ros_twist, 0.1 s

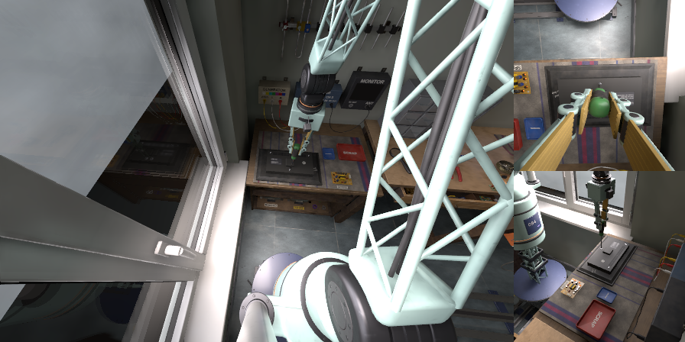R 599 79 249, 0 0 -100, 16 99 0, 30. Camera 51 217 881, 54 5 -84, 9 -100 0

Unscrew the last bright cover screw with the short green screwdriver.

twist: {linear: {x: 0.044, y: -0.152, z: 0.033}, angular: {x: -0.21, y: -0.12, z: -0.75}}
gripper: {position: 0.000}
